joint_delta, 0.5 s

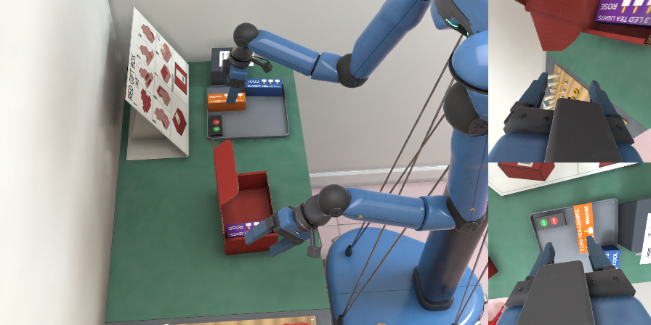R joints 23 16 89 6 -92 -22, 549 -389 111, 24 0 -97, 0 -100 0, 64. L joints -2 -16 124 -5 -60 -84, 493 220 177, 74 5 -67, -67 -4 -75, 82. Torso joints 759. Base. Camera 549 1071 1529, -1 -64 -77, -100 5 -3

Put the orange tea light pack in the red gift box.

R537532394507570461500 B500500500
